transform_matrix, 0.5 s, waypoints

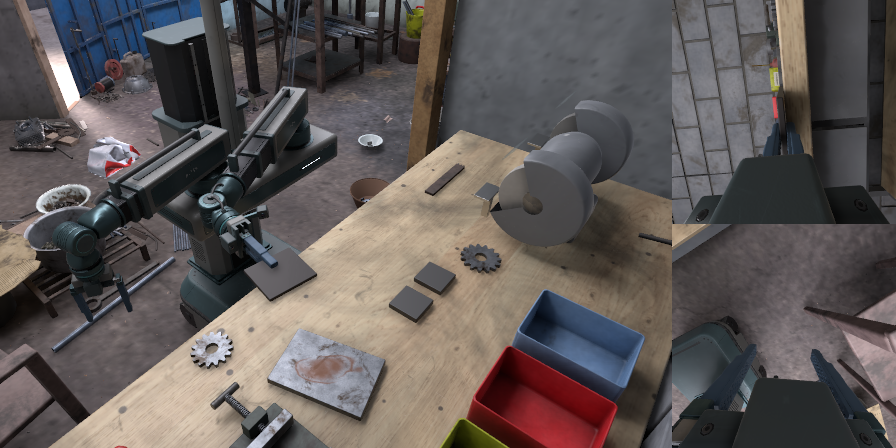R 134 -578 666, 0 0 -100, -51 -86 0, 80. L 521 -367 904, 98 -17 0, 0 0 -100, 8. Camera 1056 -807 1568, -50 59 -63, 77 64 0
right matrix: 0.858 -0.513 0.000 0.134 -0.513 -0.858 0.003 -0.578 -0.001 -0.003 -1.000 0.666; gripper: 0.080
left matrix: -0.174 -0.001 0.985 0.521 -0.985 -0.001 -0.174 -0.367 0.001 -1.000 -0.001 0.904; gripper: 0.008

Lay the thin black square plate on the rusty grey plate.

right matrix: 0.858 -0.513 0.000 0.134 -0.513 -0.858 0.003 -0.578 -0.001 -0.003 -1.000 0.782
left matrix: -0.174 0.011 0.985 0.521 -0.985 -0.003 -0.174 -0.366 0.001 -1.000 0.011 1.024; gripper: 0.000
